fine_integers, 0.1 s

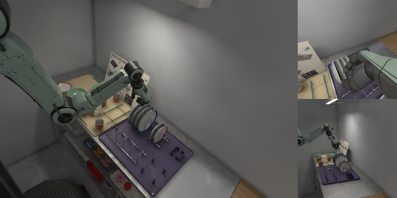R 610 -54 1079, -1 51 -86, 67 -63 -38, 21, tips 19 36 149, 30 76 150, 8 76 150, -13 48 79. Base. Camera 60 -622 1729, 59 51 -63, 74 -65 16
60974,-5361,107912,-24520,-9531,-2490,2096,1920,3591,14880,3036,7602,15010,834,7593,14985,-1331,4848,7942,0,0,0

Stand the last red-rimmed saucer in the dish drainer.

58828,-102,109182,-23731,-11960,-2637,2258,1928,3452,14879,3036,7686,15037,804,7736,15011,-1333,4859,7918,1,-1,5
